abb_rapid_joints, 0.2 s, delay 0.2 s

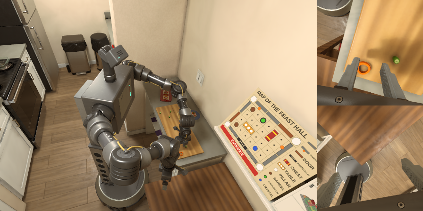R joints -56 134 48 119 -65 12 157, 458 -349 261, 0 0 -100, 0 -100 0, 110. L joints 82 -5 -109 68 -70 -1 -70, 525 -2 66, 0 0 -100, 81 58 0, 39. Torso joints 927. Base. Camera 461 -805 1217, -11 72 -69, 98 19 4
T_ROB_R: MoveAbsJ [-56.3,134.1,47.6,119.1,-64.5,12.0,157.3], vmax, fine, tool0;
T_ROB_R: g_MoveTo 110.0;
T_ROB_L: MoveAbsJ [81.5,-4.6,-109.2,68.4,-69.8,-1.1,-70.4], vmax, fine, tool0;
T_ROB_L: g_MoveTo 38.6;
Set_torso [927.3];
Set_base [0.0,0.0,0.0];

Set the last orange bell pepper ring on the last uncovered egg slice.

T_ROB_R: MoveAbsJ [-56.3,134.2,47.7,119.1,-64.5,12.0,157.4], vmax, fine, tool0;
T_ROB_L: MoveAbsJ [80.6,-10.1,-110.5,59.3,-68.9,1.2,-73.2], vmax, fine, tool0;
